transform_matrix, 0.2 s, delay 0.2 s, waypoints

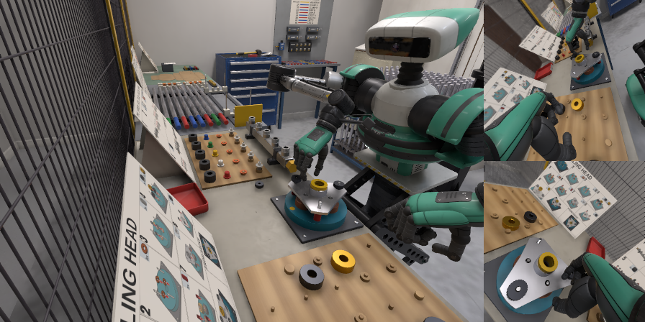R 409 56 87, 0 0 -100, 96 27 0, 24, tips 15 17 124, 16 68 125, 6 43 74, -10 40 66, -21 39 60. L 415 390 143, 0 0 -100, -50 86 0, 23, tips 16 -20 106, 17 -73 107, 6 -44 74, -10 -40 67, -22 -39 60. Base. Camera 805 591 480, -29 -83 -48, -95 32 1
right matrix: -0.274 0.962 0.004 0.409 0.962 0.274 0.002 0.056 0.000 0.005 -1.000 0.087; gripper: 0.024; thumb: 0.015 0.017 0.124; index: 0.016 0.068 0.125; middle: 0.006 0.043 0.074; ring: -0.010 0.040 0.066; little: -0.021 0.039 0.060
left matrix: -0.865 -0.502 0.000 0.415 -0.502 0.865 -0.001 0.390 0.000 -0.001 -1.000 0.143; gripper: 0.023; thumb: 0.016 -0.020 0.106; index: 0.017 -0.073 0.107; middle: 0.006 -0.044 0.074; ring: -0.010 -0.040 0.067; little: -0.022 -0.039 0.060
base: 0.000 0.000 0.000

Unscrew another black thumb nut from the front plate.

right matrix: -0.270 0.963 0.002 0.409 0.963 0.270 0.001 0.043 0.000 0.002 -1.000 0.087; gripper: 0.025; thumb: 0.014 0.017 0.125; index: 0.015 0.072 0.125; little: -0.021 0.039 0.059
left matrix: -0.865 -0.502 0.000 0.415 -0.502 0.865 0.000 0.390 0.000 0.000 -1.000 0.143; gripper: 0.024; index: 0.017 -0.074 0.107; ring: -0.010 -0.040 0.066; little: -0.021 -0.039 0.060
base: 0.001 0.000 0.000
